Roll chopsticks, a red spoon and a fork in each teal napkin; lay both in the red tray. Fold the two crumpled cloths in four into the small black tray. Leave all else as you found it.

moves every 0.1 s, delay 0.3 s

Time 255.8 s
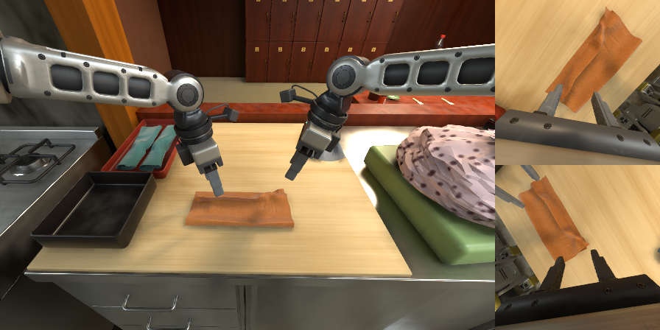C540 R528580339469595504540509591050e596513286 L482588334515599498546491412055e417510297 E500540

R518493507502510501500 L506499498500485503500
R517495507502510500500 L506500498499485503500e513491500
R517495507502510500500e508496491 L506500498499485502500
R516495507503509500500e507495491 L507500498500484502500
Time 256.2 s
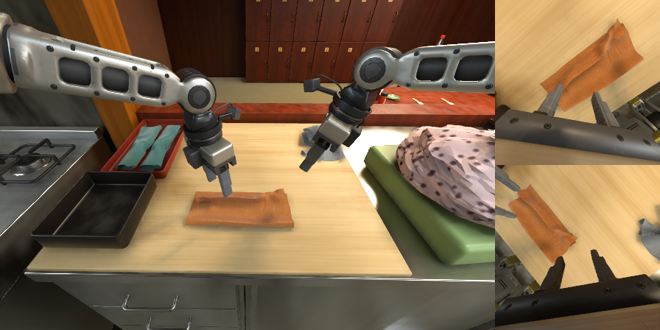C540 R536577342468594513553507584050e601512281 L485587332510600501565494425055e421507298 E500540

R516495507503509501500e507496491 L508502498500482502500
R516495507502510501500e507498492 L508502498499481502500
R516495508502510500500 L508502498499481502500
R515496509502509500500 L508503498499482502500
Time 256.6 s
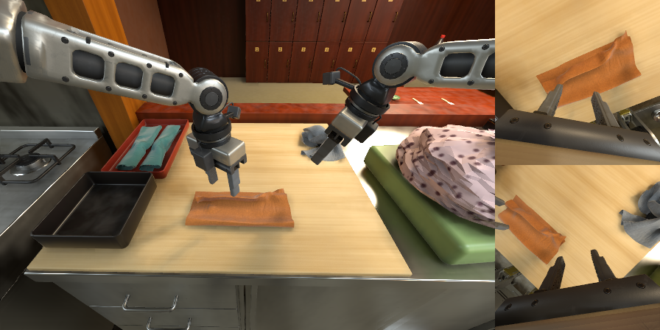C540 R544574345471593522566503575050e605511277 L488587331506600503584497445055e427504298 E500540

R515497509502509500500 L508504498499483501500
R515497508502509500500 L507504499498484501500
R513497507502509500500 L507505499498484501500
R512497507502509500500 L506505499499486501500
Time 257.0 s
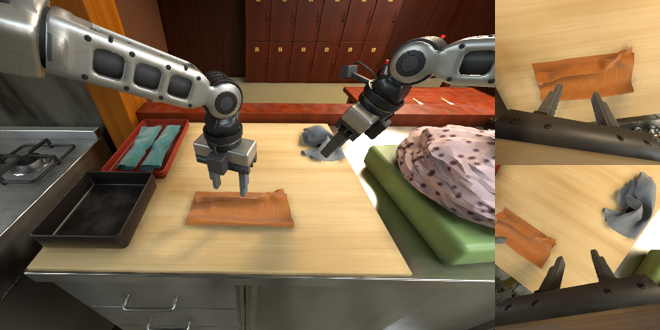C540 R551572348474592528576502565050e607511275 L491589330502600502595499470055e433503298 E500540

R512497507502508501500 L505505499500489501500
R511498506502508501500 L504505499500493501500
R509500506501507500500 L503505500500496500500
R508500505501507500500 L501506500500498500500
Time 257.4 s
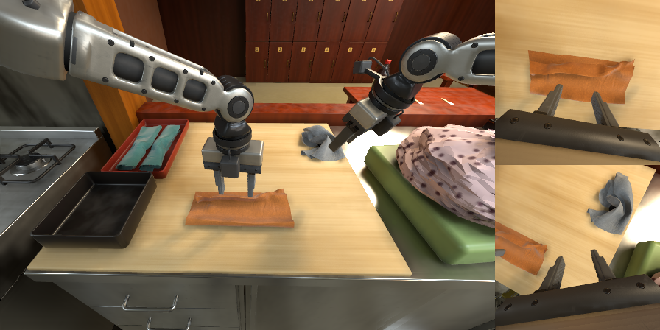C540 R557571351477591534584501554050e608511273 L494591330500600501600500491055e437503299 E500540

R508500505501507500500 L500508500
R508500505501507500500 L501510499e499510504
R507500505501506500500e502505500 L501511500e497512505
R505500504501505501500 L500510500e498509503
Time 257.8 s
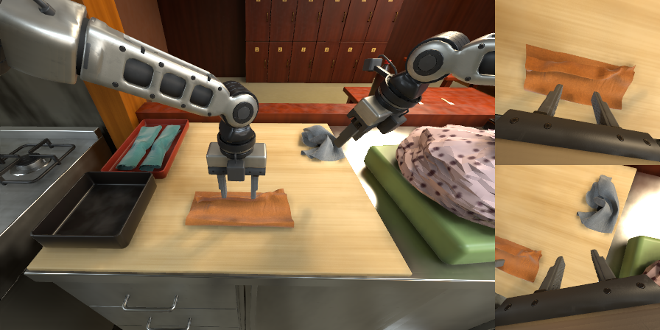C540 R561571354481590538589500545050e609510272 L495594330500600500600500495055e438505300 E500540

R503500502500504501500 L500507500e500504501
Le499501500
R500500500
hold
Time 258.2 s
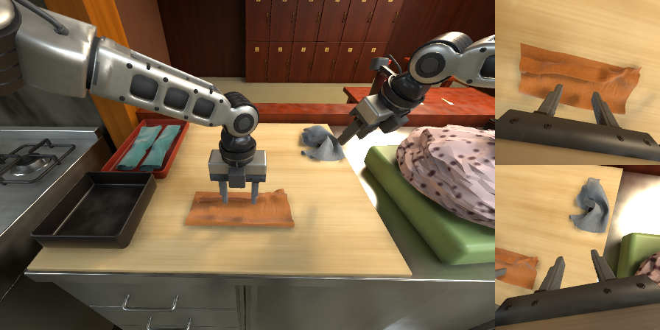C540 R563571355483590540592500538050e610512272 L495597329500600500600500495055e438508301 E500540

hold
L500504500
L500507500
L501510499
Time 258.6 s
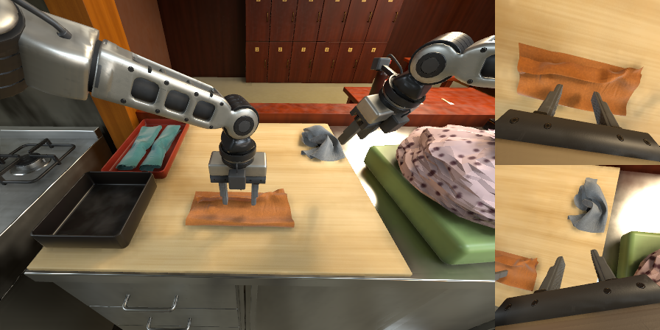C540 R563571355483590540593500537050e610512272 L495598330500600500600500495055e438509301 E500540

L501511499
L501510500
L500508500
L500506500
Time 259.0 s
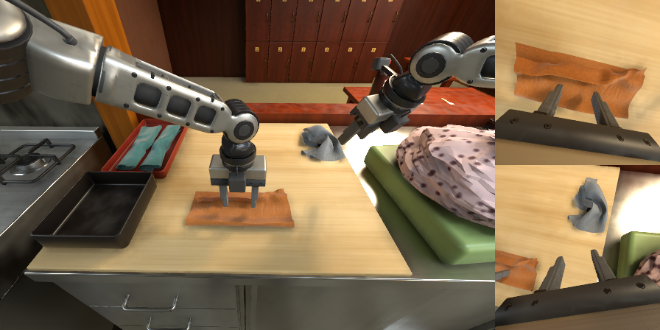C540 R563571355483590540593500538050e610512272 L495602329500600500600500495055e439511302 E500540

L500505500
L500504500e497507502
L500503500e495509502
hold
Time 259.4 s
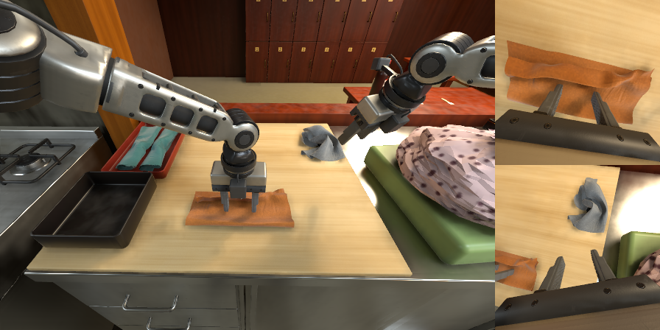C540 R563571355483590540593500538050e610512272 L495604329500600500600500495055e439513303 E500540

hold
hold
L500501500500500500497
hold
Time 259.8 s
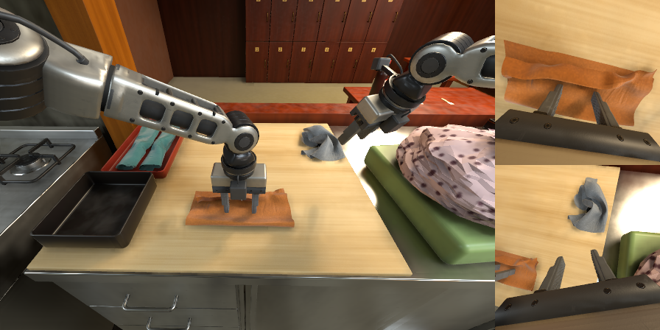C540 R563571355483590540593500538050e610512272 L495605329500600500600500495055e438515303 E500540

L500501500500500500497
hold
L500501500500500500497
hold
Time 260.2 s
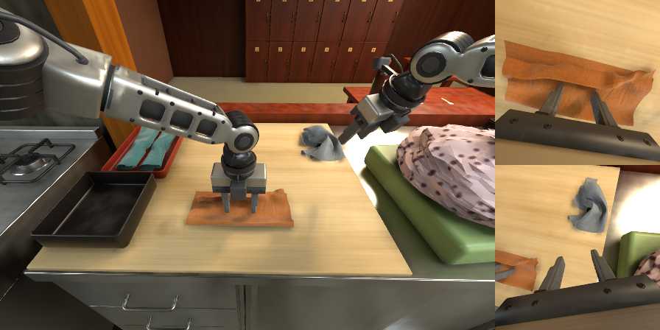C540 R563571355483590540593500538050e610512272 L495605329500600500600500495049e438515303 E500540

L500501500500500500497
hold
L500501500500500500497
hold
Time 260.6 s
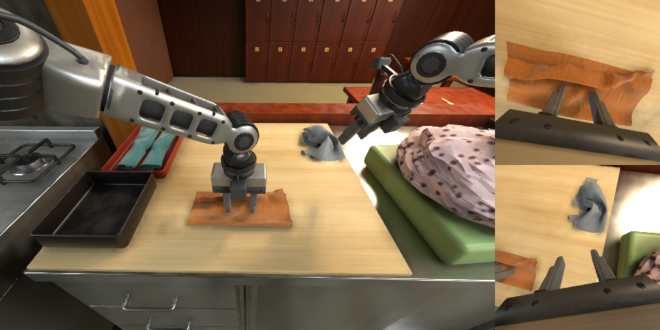C540 R563571355483590540593500538050e610512272 L495605329500600501600500495044e438515303 E500540

L500501500499500500497
hold
L500501500500500500497
hold
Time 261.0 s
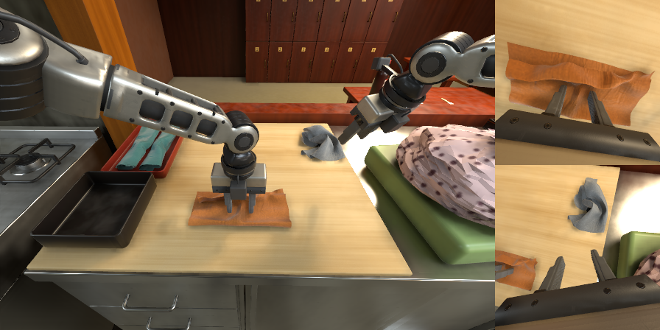C540 R563571355483590540593500538050e610512272 L495605329500600500600500495038e438515303 E500540

L500501500500500500497
hold
L500501500500500500497
hold
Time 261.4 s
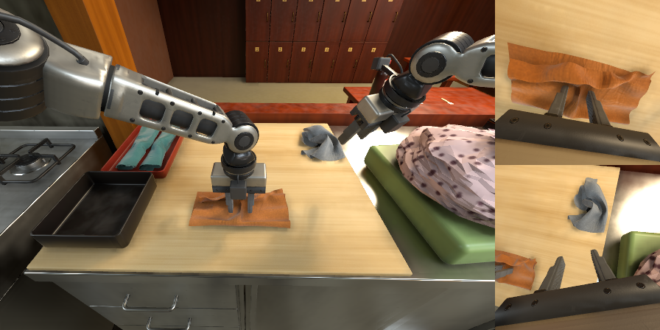C540 R563571355483590540593500538050e610512272 L495605329500600500600500495033e438515303 E500540

L500501500500500500497
hold
L500501500500501500497
hold
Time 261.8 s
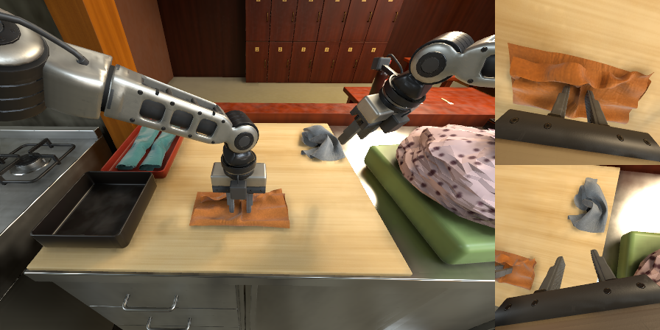C540 R563571355483590540593500538050e610512272 L495605329500600500600500495027e438515303 E500540

L500501500500500500497
hold
L500501500500500500497
hold
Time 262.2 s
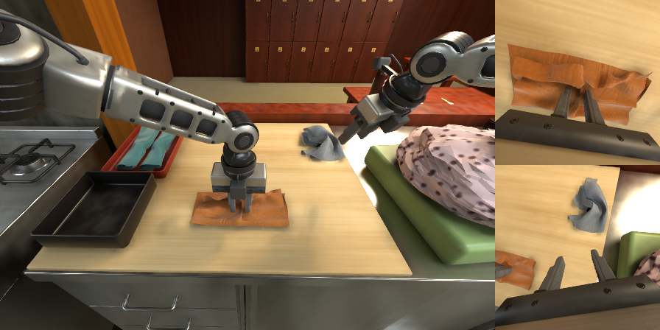C540 R563571355483590540593500538050e610512272 L495605329500600500600500495022e438515303 E500540

L500501500500500500497
hold
L500501499500500500497
hold
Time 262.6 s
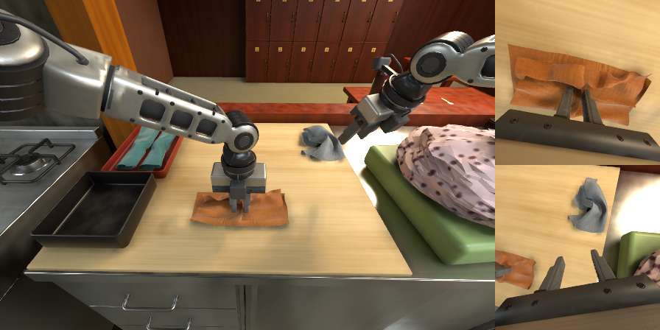C540 R563571355483590540593500538050e610512272 L495605329500600500600500495016e438515303 E500540

L500501500500500500497
hold
L500501500500500500497
hold
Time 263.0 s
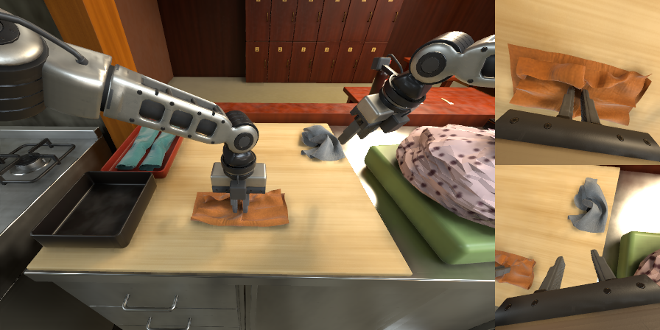C540 R563571355483590540593500538050e610512272 L495605329500600500600500495011e438515303 E500540

L500501500500500500497
hold
hold
hold
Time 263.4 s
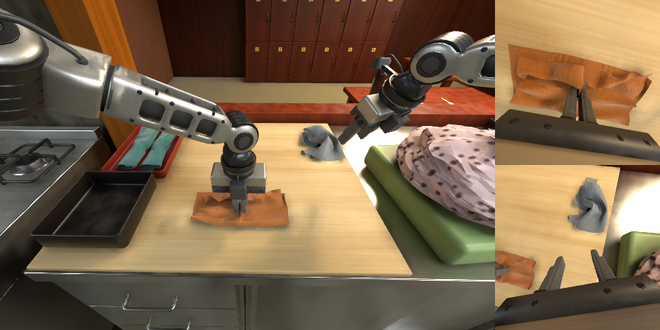C540 R563571355483590540593500538050e610512272 L495605329500600500600500495002e438515303 E500540

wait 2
L500501500500500500540
L500501500500500500540
L500501500500500500540
L500501500500500500514
hold
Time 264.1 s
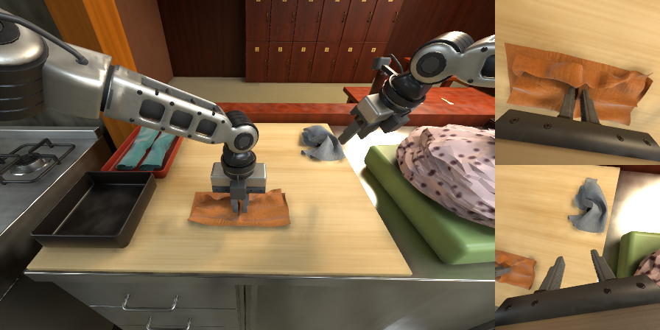C540 R563571355483590540593500538050e610512272 L495605329500600500600500495052e438515303 E500540

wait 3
L500498500
L500494500
L500489499
L500486498
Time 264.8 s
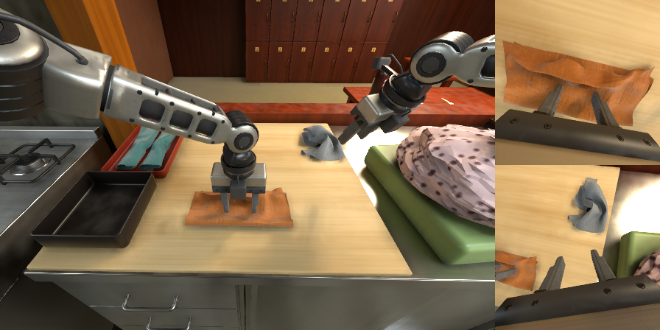C540 R563571355483590540593500538050e610512272 L495605329500600500600500495056e438515303 E500540

L500486494
L499488490
L499491487
L500495485e498489496
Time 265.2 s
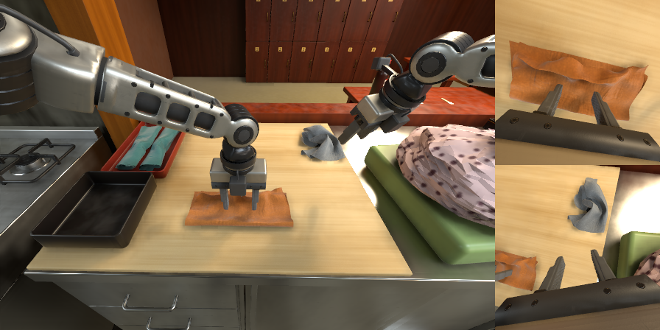C540 R563571355483590540593500538050e610512272 L495599328500600500600500495056e436512302 E500540

L500498486
L500501487
R500500500 L499502490
L499501493
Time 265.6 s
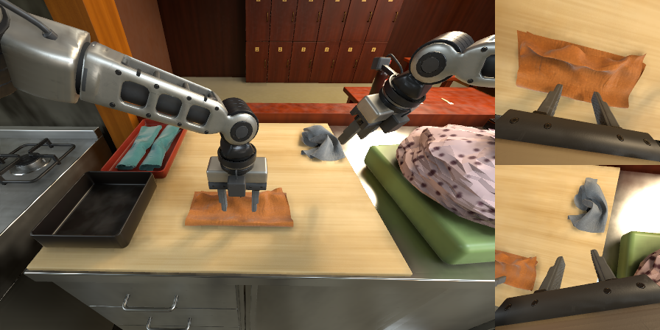C540 R563571355483590540593500538050e610512272 L495597323500600501600500495056e435508301 E500540

L500501497
hold
hold
hold
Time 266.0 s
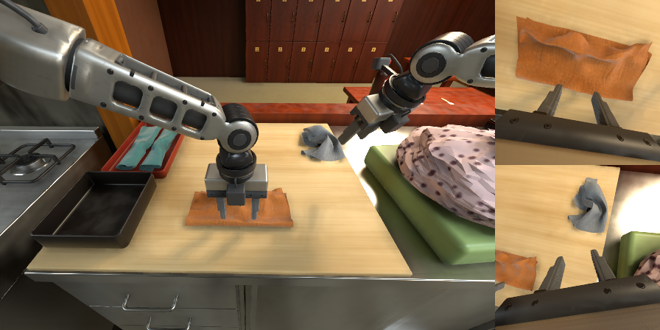C540 R563571355483590540593500538050e610512272 L495597319500600501600500495056e434507300 E500540

L500503499500501500514
L499506499501501500500
L499509500502500500500
L499511500503500500500
L500510500
